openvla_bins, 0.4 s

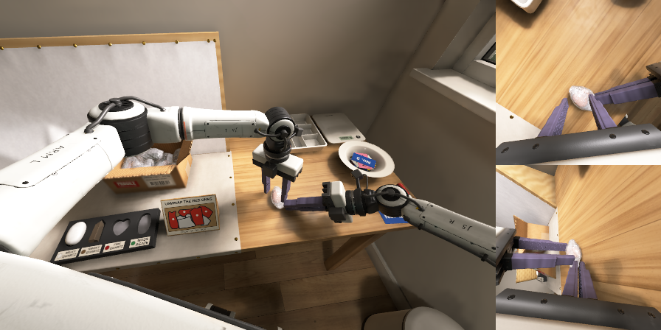R 129 126 578, -81 16 57, 50 69 52, 4. L 89 91 593, 8 70 71, 80 37 -47, 51. Base. Head 15 48. Camera 530, 0 -67 -74

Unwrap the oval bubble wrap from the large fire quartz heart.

135 131 125 128 128 128 0 119 123 132 128 128 128 99 128 128 128 128 128
